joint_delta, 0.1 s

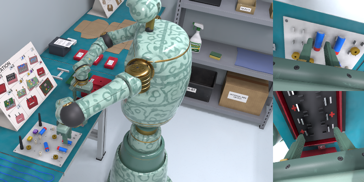R joints 64 16 -89 99 -154 105 144, 378 -19 43, 0 0 -100, 100 -9 0, 70. L joints 89 56 -124 117 85 -68 80, 359 273 32, 0 0 -100, 13 99 0, 28. Torso joints 367. Base. Camera -62 1337 1226, 8 -79 -61, -98 -18 10

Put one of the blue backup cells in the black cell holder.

R552551498540553501386494 L484494500488484513499500 B500500500
